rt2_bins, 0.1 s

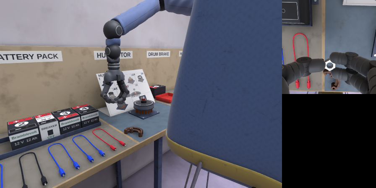R 604 -141 140, 1 1 -100, -26 -97 -1, 8, tips 0 -18 158, 15 10 160, -15 15 160. Base. Camera 41 414 386, 56 -79 -25, -82 -58 -2

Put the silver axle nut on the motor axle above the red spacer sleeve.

0 127 113 130 128 127 142 249 128 128 128 128 128 128 128 128 128 128 128 128
